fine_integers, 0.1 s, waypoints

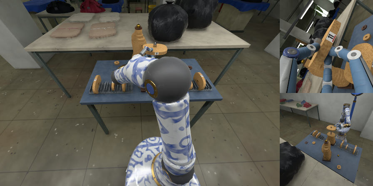R 587 9 330, 67 -74 6, 5 -4 -100, 13, tips 0 -23 147, 7 8 143, -6 8 144. Base. Head -7 49. Camera 18 142 644, 66 -8 -75, -12 -99 0
58676,894,32980,-6508,17268,-18322,1333,0,-2331,14706,705,784,14348,-634,791,14372,0,0,0,-1208,8492

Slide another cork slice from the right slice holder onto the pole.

58786,917,24823,-6538,17268,-18337,2913,0,-3002,14609,1733,1270,14453,-1762,1277,14478,27,18,-2,-1045,8550
